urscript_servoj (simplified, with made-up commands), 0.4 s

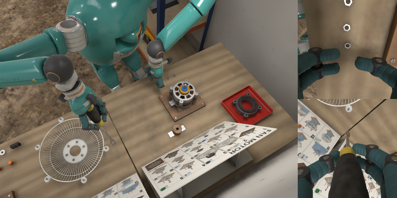R joints 124 112 -69 121 105 -90 -84, 439 -371 261, 35 0 -94, -52 83 -19, 15, tips 0 -17 145, 12 15 146, -12 16 146. L joints 140 34 -107 118 -75 55 89, 348 -28 33, -1 -1 -100, 97 -24 0, 20, tips 0 19 129, 12 -18 131, -12 -18 131. Torso joints 386. Base. Camera 762 -419 930, -36 30 -88, 68 73 -3
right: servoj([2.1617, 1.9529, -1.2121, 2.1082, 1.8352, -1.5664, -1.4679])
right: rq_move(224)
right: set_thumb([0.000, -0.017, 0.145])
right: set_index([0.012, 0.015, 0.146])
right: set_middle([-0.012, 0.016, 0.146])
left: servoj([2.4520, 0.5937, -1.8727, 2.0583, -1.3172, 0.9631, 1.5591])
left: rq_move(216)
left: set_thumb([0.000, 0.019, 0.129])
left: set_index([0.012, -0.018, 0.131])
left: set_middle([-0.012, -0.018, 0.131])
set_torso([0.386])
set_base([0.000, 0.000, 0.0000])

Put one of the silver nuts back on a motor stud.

right: rq_move(254)
right: set_thumb([0.000, 0.002, 0.136])
right: set_index([0.012, -0.001, 0.139])
right: set_middle([-0.012, 0.001, 0.140])
left: servoj([2.4285, 0.5663, -1.8949, 2.0610, -1.3653, 0.9349, 1.5977])
left: rq_move(214)
set_base([0.000, 0.000, -0.0001])
